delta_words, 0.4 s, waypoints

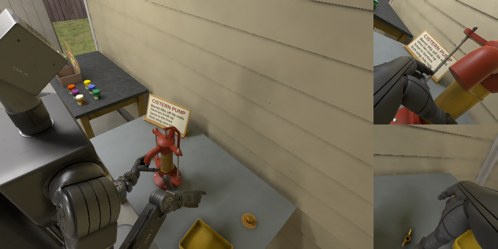R 59 764 435, 11 84 53, 99 -12 -2, 61, tips 13 -11 103, 12 89 104, 6 37 62, -8 34 55, -18 32 50. L -121 735 576, 91 12 39, 39 0 -92, 61, tips 12 11 103, 13 -89 104, 6 -37 62, -8 -34 55, -18 -33 50. Base. Camera 893, 3 66 75, 100 -4 0

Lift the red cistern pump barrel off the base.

R tipaway 0t500500501i500500500m500500500r500500500l500501499 L right 0 open 10t500500500i504500500m498468541r498482540l500496528 B500500500
